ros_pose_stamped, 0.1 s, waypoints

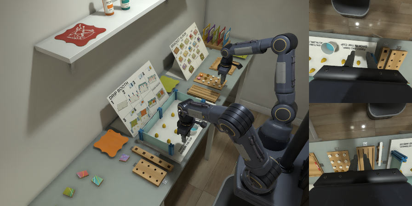R 449 -370 131, 0 1 -100, 0 100 1, 16. L 446 148 113, -1 0 -100, -1 100 0, 34. Base. Camera 121 834 1097, 43 -58 -69, -83 -55 -6
right_pose: {position: {x: 0.4487, y: -0.3700, z: 0.1308}, orientation: {x: 0.000, y: -1.000, z: -0.003, w: 0.001}}
right_gripper: {position: 0.0158}
left_pose: {position: {x: 0.4457, y: 0.1480, z: 0.1130}, orientation: {x: 0.005, y: -1.000, z: -0.001, w: 0.005}}
left_gripper: {position: 0.0345}
base: {forward: 0.0000, left: 0.0000, turn_left: 0.000}

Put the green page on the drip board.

right_pose: {position: {x: 0.4476, y: -0.3701, z: 0.1315}, orientation: {x: 0.000, y: -1.000, z: -0.003, w: 0.000}}
left_pose: {position: {x: 0.4436, y: 0.1479, z: 0.1141}, orientation: {x: 0.005, y: -1.000, z: -0.001, w: 0.004}}
base: {forward: -0.0005, left: 0.0000, turn_left: 0.000}
